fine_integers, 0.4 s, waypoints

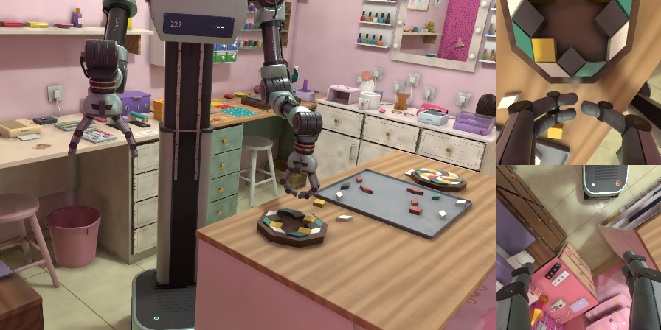R 553 -284 241, 0 0 -100, 0 100 0, 126, tips 0 -75 146, 12 74 147, -12 74 147. L 459 284 62, 0 0 -100, -55 -83 0, 4, tips 0 12 129, 12 -9 131, -12 -10 131. Base. Camera 1734 -225 629, -91 24 -33, 23 97 8
55300,-28379,24097,18,-31392,-3,12610,0,-7493,14557,1151,7367,14672,-1152,7368,14672,45894,28443,6199,-30080,9045,82,407,0,1183,12940,1151,-885,13073,-1151,-983,13076,0,0,0

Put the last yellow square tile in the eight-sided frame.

55252,-28305,24142,16,-31388,11,12610,0,-7487,14559,1152,7361,14675,-1151,7361,14675,45082,29695,6209,-30049,9179,54,2780,0,2613,13047,1151,-2488,13071,-1152,-2386,13074,-8,7,2
